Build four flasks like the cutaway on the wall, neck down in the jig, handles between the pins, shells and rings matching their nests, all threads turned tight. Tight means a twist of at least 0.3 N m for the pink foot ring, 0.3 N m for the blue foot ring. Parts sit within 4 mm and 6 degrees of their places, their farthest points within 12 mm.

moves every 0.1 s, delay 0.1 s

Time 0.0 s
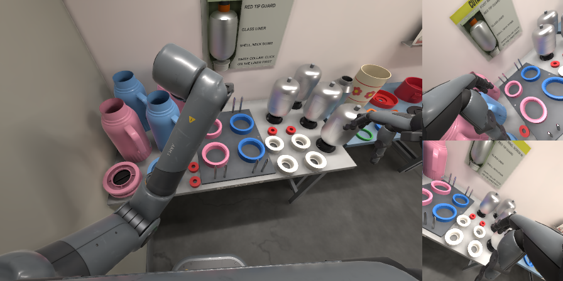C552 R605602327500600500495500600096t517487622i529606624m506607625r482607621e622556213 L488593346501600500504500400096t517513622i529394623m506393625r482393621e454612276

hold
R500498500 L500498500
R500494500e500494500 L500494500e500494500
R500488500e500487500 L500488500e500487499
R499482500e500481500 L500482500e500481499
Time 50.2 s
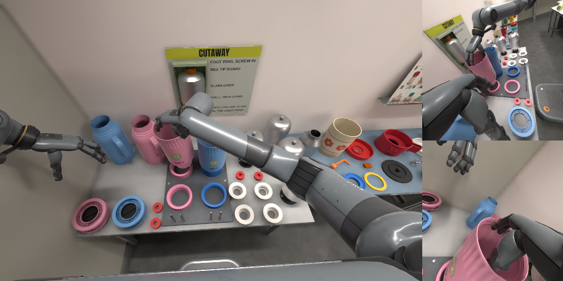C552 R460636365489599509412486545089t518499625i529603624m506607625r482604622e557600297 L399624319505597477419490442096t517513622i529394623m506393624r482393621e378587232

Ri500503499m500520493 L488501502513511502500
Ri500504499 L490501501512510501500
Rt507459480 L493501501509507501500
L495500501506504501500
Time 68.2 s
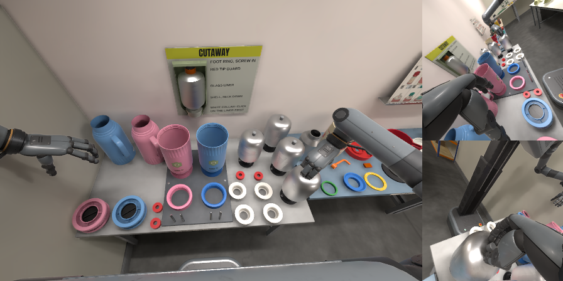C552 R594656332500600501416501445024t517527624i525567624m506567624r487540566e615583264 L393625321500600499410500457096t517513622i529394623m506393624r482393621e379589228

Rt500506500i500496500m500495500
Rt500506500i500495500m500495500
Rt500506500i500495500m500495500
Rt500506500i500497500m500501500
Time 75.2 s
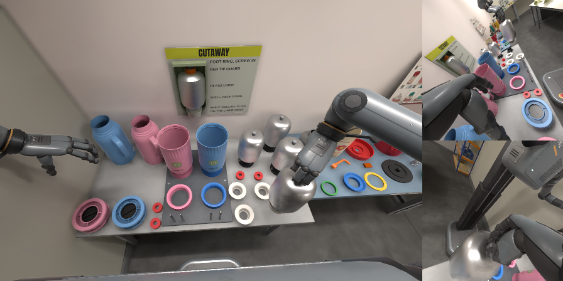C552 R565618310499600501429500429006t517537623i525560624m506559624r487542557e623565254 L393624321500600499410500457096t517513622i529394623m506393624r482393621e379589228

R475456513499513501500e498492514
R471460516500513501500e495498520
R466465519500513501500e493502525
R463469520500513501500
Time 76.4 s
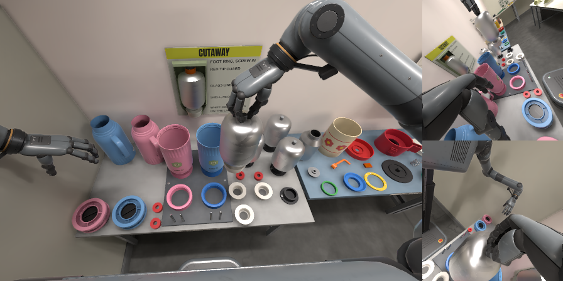C552 R518582335498600500402498478006t517537623i525560624m506559624r487542557e606565290 L393625321500600499410500457096t517513622i529394623m506393624r482393621e379589228

R456486524501510501500
R455486524501510501500
R455486524501510501500
R456486524501509501500e465487522
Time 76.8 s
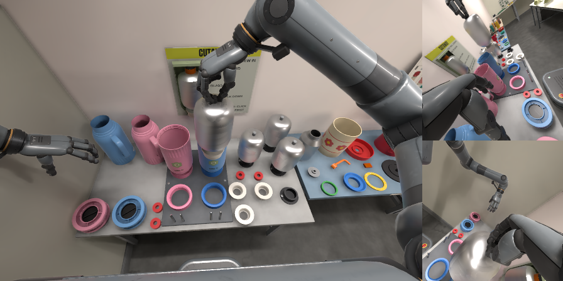C552 R499576346497600500400497493006t517537623i525560624m506559624r487542557e592563303 L393625321500600499410500457096t517513622i529394623m506393624r482393621e379589228

R456487524501509501500
R455489524501509501500
R456492524501509501500
R458496524501508501500
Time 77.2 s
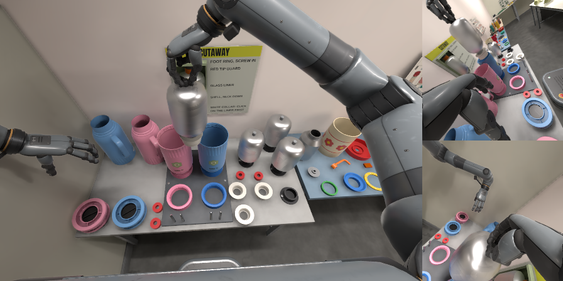C552 R480570356497600500400497506006t517537623i525560624m506559624r487542557e575557313 L393625321500600499410500457096t517513622i529394623m506393624r482393621e379589228

R463503521501507501500
R469510517501506501500
R480513512502505500500
R490513507
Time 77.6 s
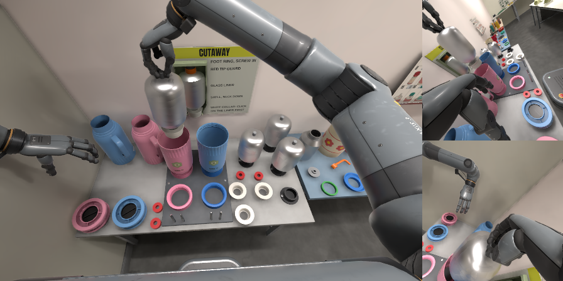C552 R463571365496600500402496517006t517537623i525560624m506559624r487542557e560554316 L393625321500600499410500457096t517513622i529394623m506393624r482393621e380589228

R497509503501502501500
R500505501
hold
hold
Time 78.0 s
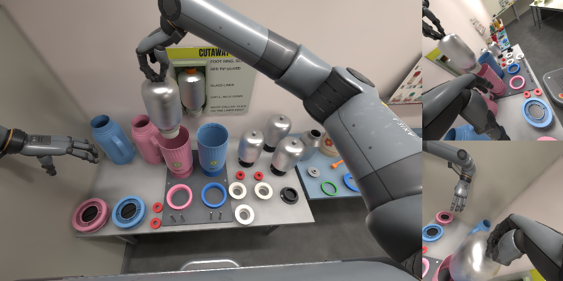C552 R460576367496600502402496520006t517537623i525560624m506559624r487542557e557556316 L393625321500600499410500457096t517513622i529394623m506393624r482393621e380589228

hold
hold
hold
hold
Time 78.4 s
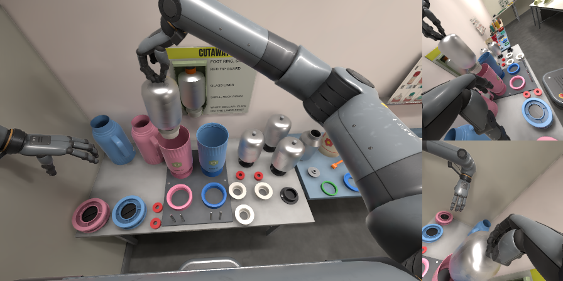C552 R460576367496600502402496520006t517537623i525560624m506559624r487542557e557556316 L393625321500600499410500457096t517513622i529394623m506393624r482393621e380589228

hold
hold
R501498498
hold
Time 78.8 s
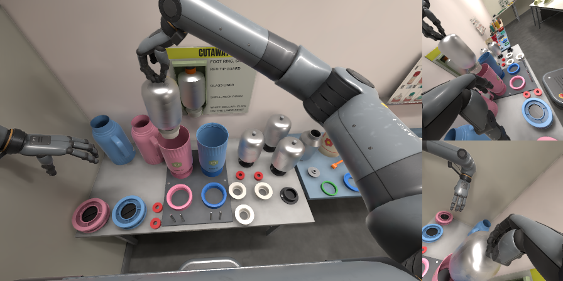C552 R460576367496600502402496520006t517537623i525560624m506559624r487542557e557556316 L393625321500600499410500457096t517513622i529394623m506393624r482393621e380589228

hold
hold
hold
hold
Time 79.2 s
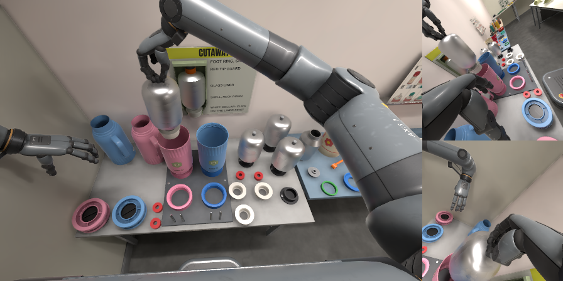C552 R460576367496600502402496520006t517537623i525560624m506559624r487542557e558556316 L393625321500600499410500457096t517513622i529394623m506393624r482393621e380589228

hold
hold
R500506498500500498500
R500515498499500496500
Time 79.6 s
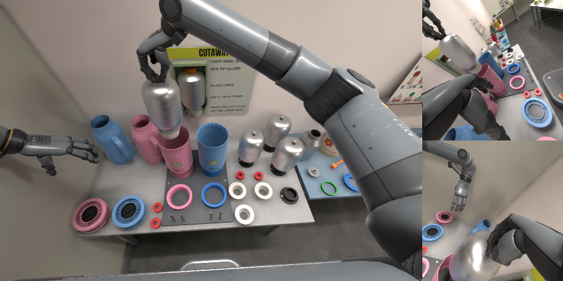C552 R460576367496600502402496520006t517537623i525560624m506559624r487542557e558556316 L393625321500600499410500457096t517513622i529394623m506393624r482393621e380589228

R500522499
R500525500500500499500e503509498
R501534499e504513498
R502542499e505519496
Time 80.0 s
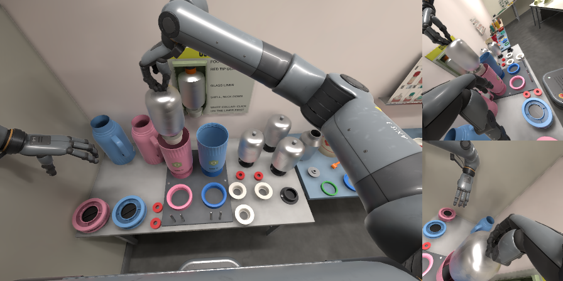C552 R460585367500600501402499520006t517537623i525560624m506559624r487542557e557559316 L393625321500600499410500457096t517513622i529394623m506393624r482393621e380589228

R501546499e502521496
R500547499
R500547499
R500547499
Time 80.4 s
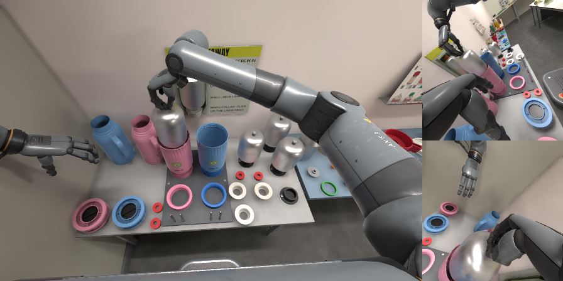C552 R460606367500600501402500520006t517537623i525560624m506559624r487542557e558568314 L393625321500600499410500457096t517513622i529394623m506393624r482393621e380589228

R500547500
R500547499
R501543499
R500538499
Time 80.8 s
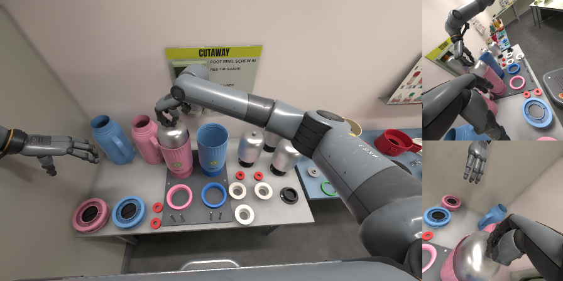C552 R460627367500600501402500520006t517537623i525560624m506559624r487542557e556577311 L393625321500600499410500457096t517513622i529394623m506393624r482393621e380589228

R500529500
R500521499
R501515499
R500511499
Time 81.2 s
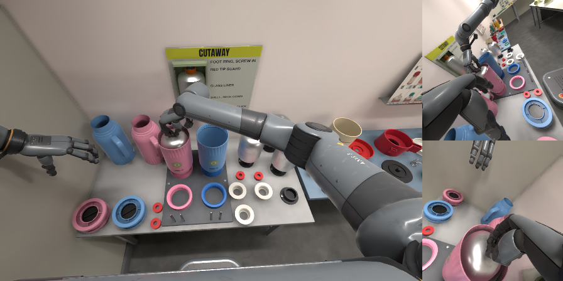C552 R460641367500600501402499520006t517537623i525560624m506559624r487542557e553583308 L393625321500600499410500457096t517513622i529394623m506393624r482393621e380589228

R500505500
hold
hold
hold
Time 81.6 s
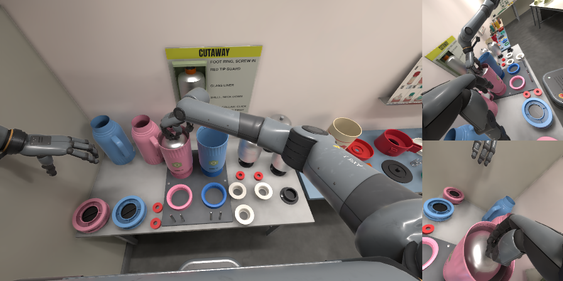C552 R460645367499600501402499520006t517537623i525560624m506559624r487542557e552584308 L393625321500600499410500457096t517513622i529394623m506393624r482393621e380589228

R501505499e499499501
R501511499
R500510500
R499504500
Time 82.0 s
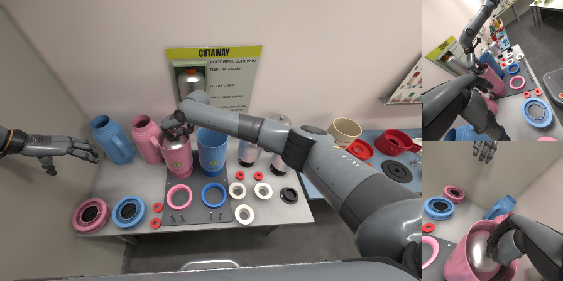C552 R460648367500600501402499520006t517537623i525560624m506559624r487542557e552584308 L393625321500600499410500457096t517513622i529394623m506393624r482393621e380589228

R500501499
hold
hold
hold
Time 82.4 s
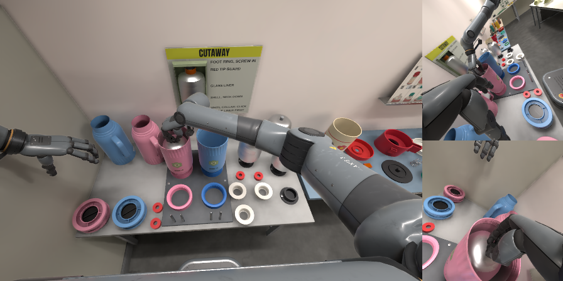C552 R460650367500600501402499520006t517537623i525560624m506559624r487542557e551585307 L393625321500600499410500457096t517513622i529394623m506393624r482393621e380589228

R500499500t502513496i499494498m500494498
Rt499500500i500499500m500499500
Rt500499500i500501500m500501500
Rt500499500i500502500m500502500
Rt500499499m500502499
Rt500498500i500503500m500503500
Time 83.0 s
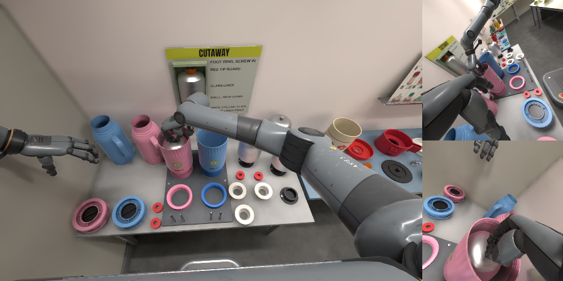C552 R460649368499600501402499520011t517534624i525562625m506561625r487542557e551585307 L393625321500600499410500457096t517513622i529394623m506393624r482393621e380589228

Rt500490500i501508500m500509500r500499503
Rt500487500i501511500m500511500r500499505
Rt500490500i501507500m500508500r500498506
Rr500499506
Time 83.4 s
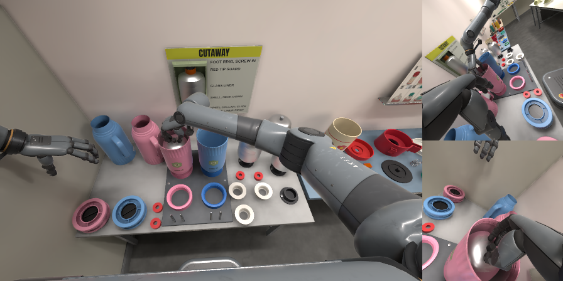C552 R460649368499600501402499520030t517524624i526571625m506571625r487541561e551585308 L393625321500600499410500457096t517513622i529394623m506393624r482393621e380589228

hold
Rr500500503
R501494500
R501484500
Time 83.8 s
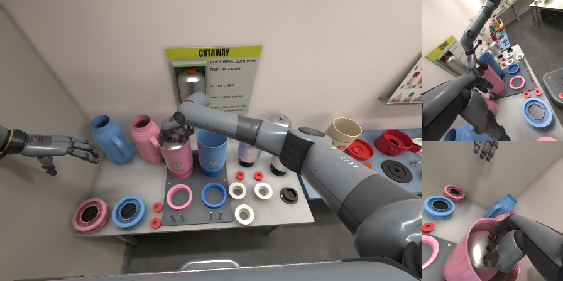C552 R460649368499600501402499520034t516522624i526572625m506572625r487540566e551585307 L393625321500600499410500457096t517513622i529394623m506393624r482393621e380589228

R501474500500501500500
R503467500500504500500
R513467502500507500500
R526473504500511500500
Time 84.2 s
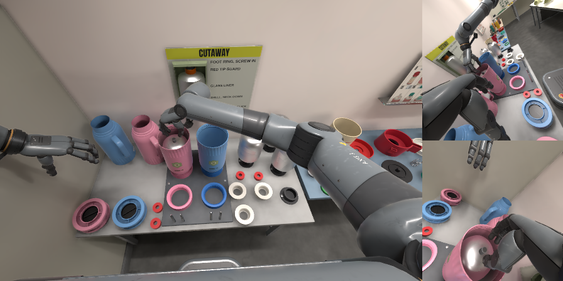C552 R461637368499600501403499524034t516521624i526572625m506572625r487540566e555582309 L393625321500600499410500457096t517513622i529394623m506393624r482393621e380589228

R540483506499514500500
R548492507499515500500e542498492
R552498508500516500500
R552501508500516500500
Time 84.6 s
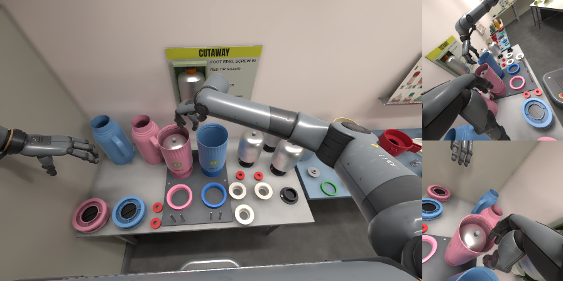C552 R479631370500600501410499544034t516521624i526572625m506572625r487540566e571581307 L393625321500600499410500457096t517513622i529394623m506393624r482393621e380589228

R551504508499516500500
R551506508499517500500
R552507508500517499500
R552508508500516499500
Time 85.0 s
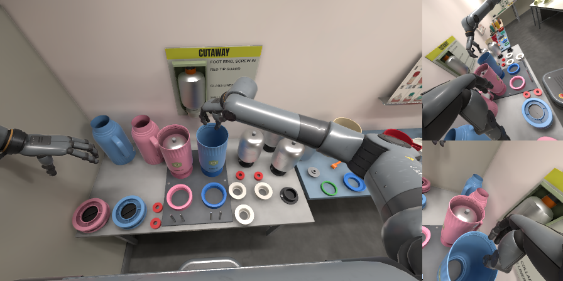C552 R502632374499600501424499566034t516521624i526572625m506572625r487540566e587582300 L393625321501600499410500457096t517513622i529394623m506393624r482393621e380589228

R552508508500516500500
R551509508500516500500
R551510508500517500500e520498483
R550512508500517500500
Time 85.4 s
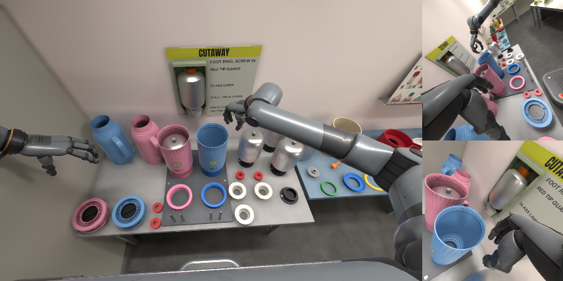C552 R524636377499600501443499582034t516521624i526572625m506572625r487540566e597583291 L393625321500600499410500457096t517513622i529394623m506393624r482393621e379589228

R548514507500516499500
R543517506500514499500
R533517505500512500500
R519516503500508500500
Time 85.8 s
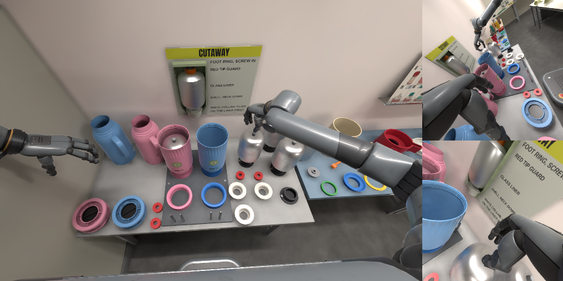C552 R544643380500600501463499593034t516521624i526572625m506572625r487540566e604583284 L393625321500600499410500457096t517513622i529394623m506393624r482393621e379589228

R508511502500505500500
R502505500
hold
R500500500
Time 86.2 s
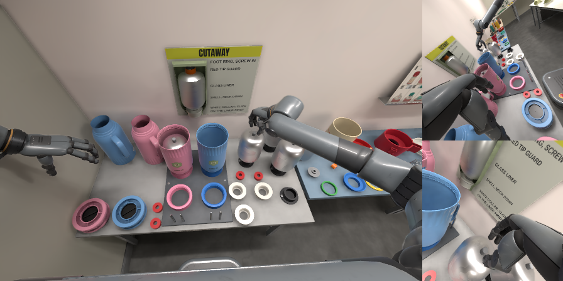C552 R547647381499600501469499595034t516521624i526572625m506572625r487540566e604585282 L393625321500600499410500457096t517513622i529394623m506393624r482393621e380589228

hold
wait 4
R499500501
hold
hold
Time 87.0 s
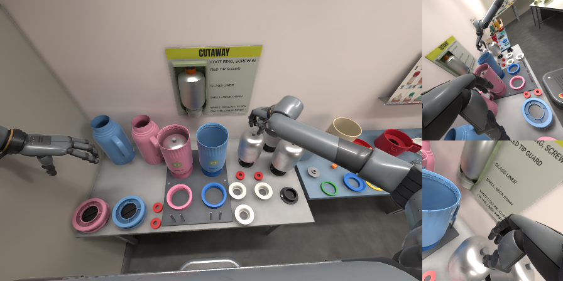C552 R547647381500600501469499595034t516521624i526572625m506572625r487540566e604586282 L393625321500600499410500457096t517513622i529394623m506393624r482393621e380589228

hold
R500509499t500505500i500495500m500495500
R500519499t501507499i500497499m500497499
R501522500t500502500i500498500m500498500
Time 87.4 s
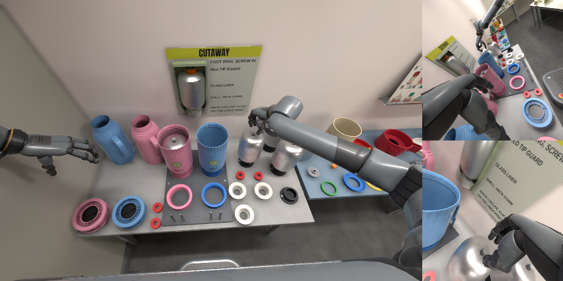C552 R547648381500600501469499595033t516522624i526571625m506572625r487540566e603586282 L393625321500600499410500457096t517513622i529394623m506393624r482393621e380589228

R500517500t500503500i500498500m500498500
R500510500500500499500t501511497i500494499m500494498r500500498
Rt500501500i500499500m500499500r500500501
Rt501508498i500496499m500496499r500500499
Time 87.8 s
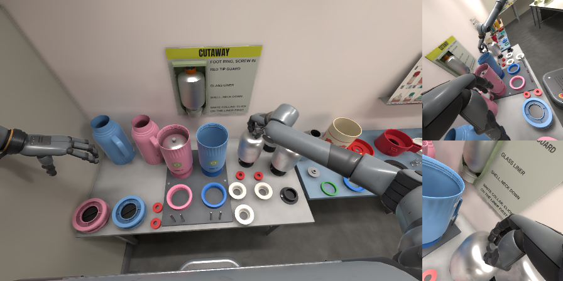C552 R547655381500600501469500595022t517528623i525567624m506567624r487540566e601589282 L393625321500600499410500457096t517513622i529394623m506393624r482393621e379589228

Rt499494502i500502501m500502502r500500501
Rm500501501
hold
hold
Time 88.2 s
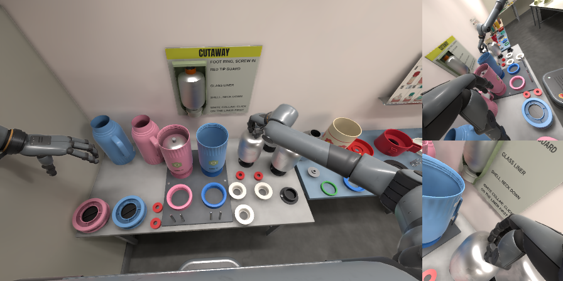C552 R547655381500600501469499595022t516528624i525566625m506567625r487540566e601589282 L393625321500600499410500457096t517513622i529394623m506393624r482393621e380589228

Rt500504500i500497500m500497500
Rt501507500i499495500m500495500
Ri499494500m500495500
Rt500506500i499494500m500494500
Rt500505500i499494500m500494500
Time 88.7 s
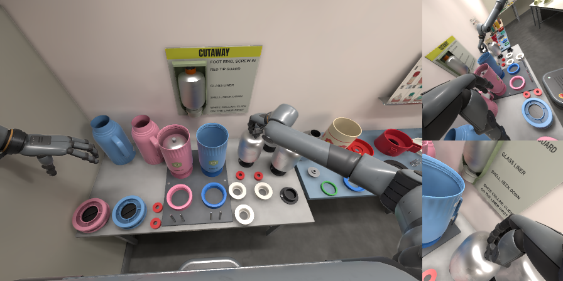C552 R547655381500600501469499595013t517533624i525562625m506562625r487540566e601589282 L393625321500600499410500457096t517513622i529394623m506393624r482393621e380589228

Rt500503500i500499500m500494500
Rt501506498i500497499m500498499
Rt502516494i499492497m500494496r500501498
Rt503525490i499487495m500490494r500500497
